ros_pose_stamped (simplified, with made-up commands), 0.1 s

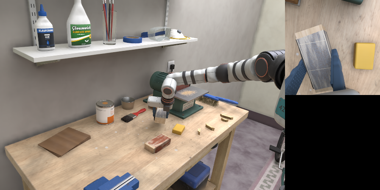R 280 -592 68, -12 -35 -93, -95 32 0, 59. Camera 600 435 620, -16 -91 -38, -99 15 6
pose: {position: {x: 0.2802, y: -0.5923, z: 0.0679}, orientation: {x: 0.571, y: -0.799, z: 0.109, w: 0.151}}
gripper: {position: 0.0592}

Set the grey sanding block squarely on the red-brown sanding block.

pose: {position: {x: 0.2898, y: -0.5876, z: 0.0759}, orientation: {x: 0.635, y: -0.749, z: 0.121, w: 0.142}}
gripper: {position: 0.0534}
